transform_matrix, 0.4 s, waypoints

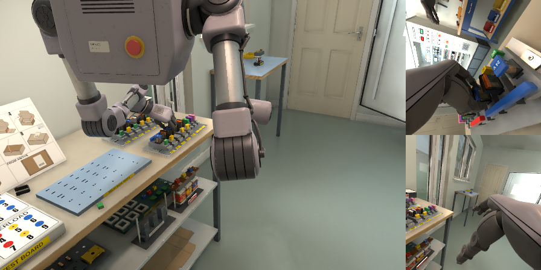R 318 -240 211, 45 38 -81, 89 -17 42, 96, tips 15 -12 123, 26 105 124, 5 106 125, -16 106 122, -40 102 103. L 493 112 72, 56 -14 -82, 14 99 -8, 20, tips 16 -17 126, 22 -63 127, 5 -41 111, -11 -40 66, -27 -37 59. Base. Camera -707 -367 655, 87 23 -44, 25 -97 -3
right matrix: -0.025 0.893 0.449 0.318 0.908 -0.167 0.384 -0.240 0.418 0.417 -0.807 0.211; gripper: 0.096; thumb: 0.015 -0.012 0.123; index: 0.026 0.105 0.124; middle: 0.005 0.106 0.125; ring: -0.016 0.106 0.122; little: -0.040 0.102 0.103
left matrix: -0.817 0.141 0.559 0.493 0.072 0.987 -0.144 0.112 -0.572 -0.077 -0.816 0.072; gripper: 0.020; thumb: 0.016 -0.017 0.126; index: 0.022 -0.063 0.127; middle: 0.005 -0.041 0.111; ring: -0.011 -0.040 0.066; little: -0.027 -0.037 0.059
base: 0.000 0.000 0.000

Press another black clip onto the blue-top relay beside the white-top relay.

right matrix: -0.024 0.894 0.447 0.316 0.908 -0.167 0.384 -0.239 0.418 0.416 -0.808 0.211
left matrix: -0.830 0.139 0.541 0.488 0.075 0.987 -0.140 0.114 -0.553 -0.075 -0.830 0.060; gripper: 0.005; thumb: 0.017 -0.018 0.125; index: 0.022 -0.059 0.125; middle: 0.005 -0.041 0.112; ring: -0.011 -0.040 0.065
